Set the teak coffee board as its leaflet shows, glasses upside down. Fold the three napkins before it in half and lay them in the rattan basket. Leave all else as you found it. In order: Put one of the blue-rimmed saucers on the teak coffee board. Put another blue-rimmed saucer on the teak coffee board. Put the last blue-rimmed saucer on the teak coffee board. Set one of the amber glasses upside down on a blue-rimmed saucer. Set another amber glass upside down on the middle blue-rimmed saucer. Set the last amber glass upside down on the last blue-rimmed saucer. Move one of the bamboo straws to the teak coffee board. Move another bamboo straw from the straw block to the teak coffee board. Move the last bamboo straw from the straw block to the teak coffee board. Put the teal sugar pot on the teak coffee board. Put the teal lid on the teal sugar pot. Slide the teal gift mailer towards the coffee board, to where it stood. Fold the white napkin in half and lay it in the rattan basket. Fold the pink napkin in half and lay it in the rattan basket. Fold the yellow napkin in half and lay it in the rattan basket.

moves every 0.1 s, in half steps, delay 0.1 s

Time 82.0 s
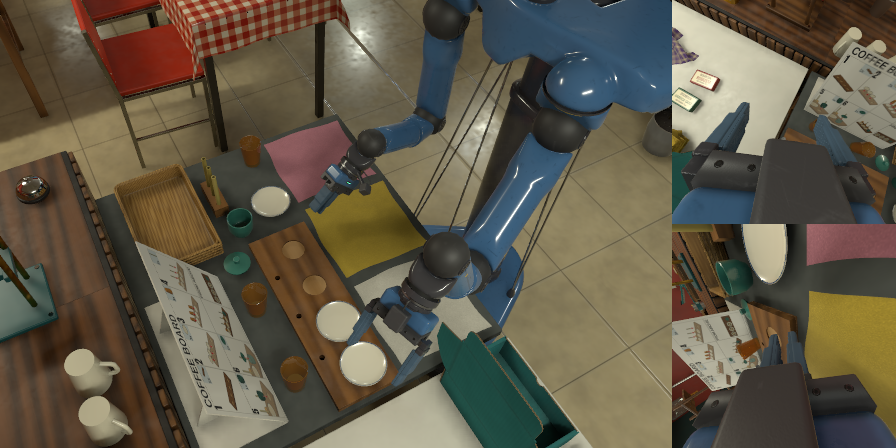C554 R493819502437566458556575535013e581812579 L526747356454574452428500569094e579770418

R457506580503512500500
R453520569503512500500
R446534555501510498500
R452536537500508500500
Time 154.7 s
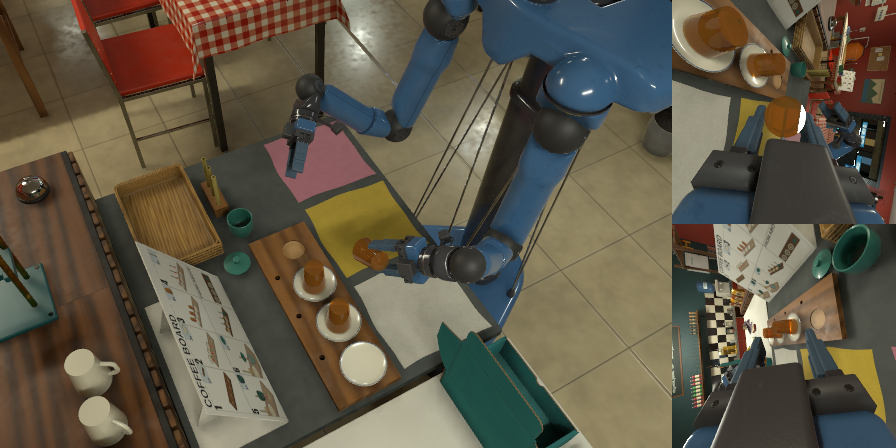C554 R481787499483547413469581550054e551808566 L533789436424553537471421554051e614810462

R454502511524504515496 L505510451471498488500
R454502511525504516500 L505510451471498488500
R456502512524502518496 L505510451471498488500
R456502512525502516500 L503508450472498487500
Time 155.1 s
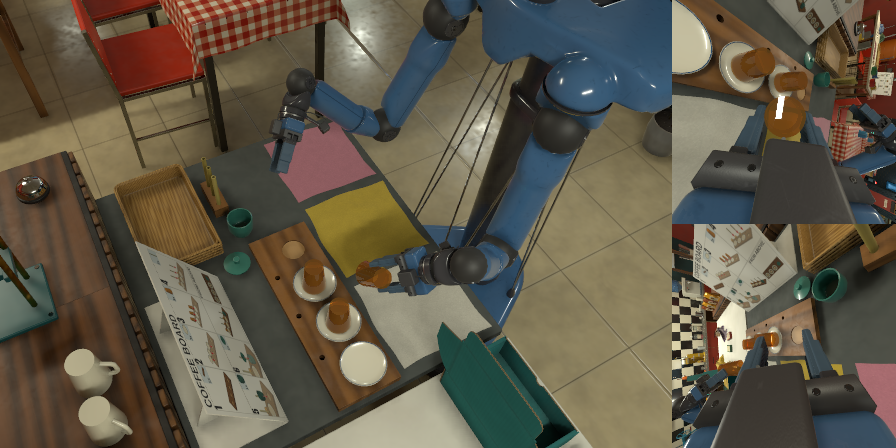C554 R469788502474560425460564566046e542805563 L534792424429568521463440571051e610808457

R454502511525504516496 L505508451472498487500
R454502511524504515500 L505508451471498488500
R454504511524502515496 L505508451471498488500
R454506511525502516500 L505508451471498488500
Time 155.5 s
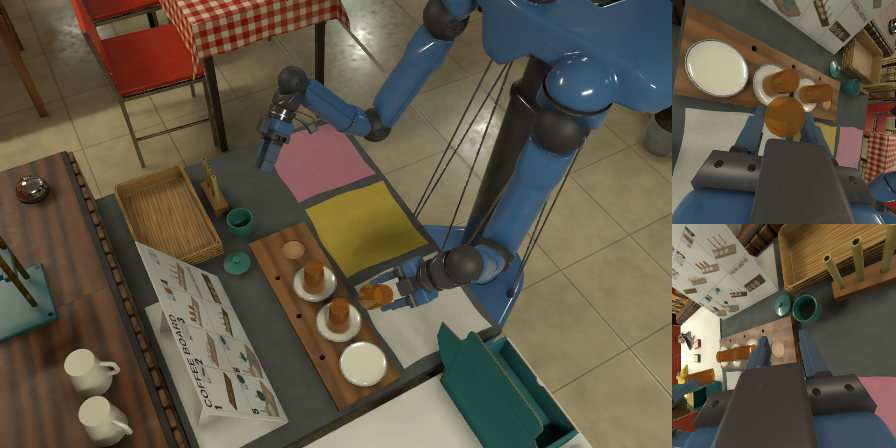C554 R459789504465570438455545577038e536801560 L535794412436577504457460581051e607806453

R453512509526502515496 L505508451471498488500
R451518508526500512500 L503510450472498487500
R451520505527500510496 L493520447475500484500
R451518505528500513500 L478532446476500482500
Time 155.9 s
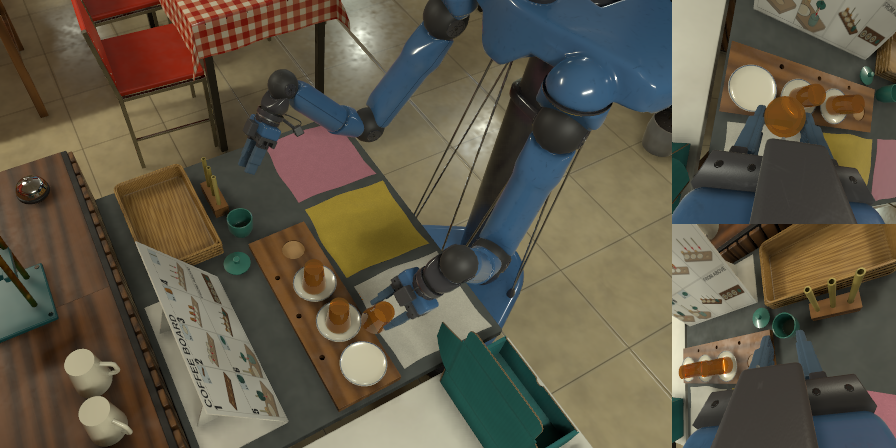C554 R449792506458576451451527583030e531798556 L535797402444582489454480587051e604805452

R451516505528500513496 L473540447479500482500
R452516507526500512500 L473544452480500483500
R461512505520500510500 L479542469488500489500
R474510505515500506500 L485536486
